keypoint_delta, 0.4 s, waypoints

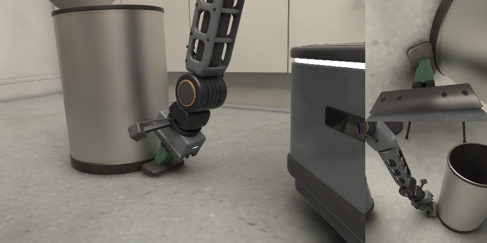R -50 231 688, -42 80 43, -56 -61 56, 0. Camera 259, -1 22 98, 100 5 0

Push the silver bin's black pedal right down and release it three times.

R501498499504505495499500500
